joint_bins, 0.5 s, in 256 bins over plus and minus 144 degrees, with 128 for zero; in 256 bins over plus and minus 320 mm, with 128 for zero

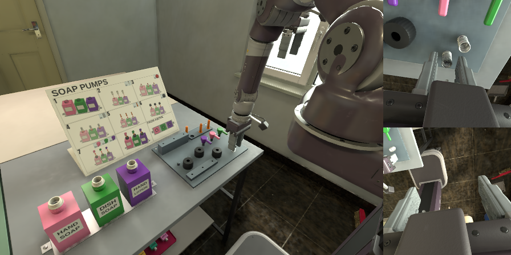R joints 17 4 17 119 0 40 -16, 349 -276 361, 0 0 -100, 0 -100 0, 94. L joints -37 54 42 75 0 10 37, 351 -27 33, 0 0 -100, -1 -100 0, 31. Torso joints 860. Base. Camera 35 536 519, 59 -59 -55, -68 -73 5

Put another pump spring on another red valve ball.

128 128 128 128 128 128 128 255 128 128 128 128 126 128 130 37 128 128 128 128
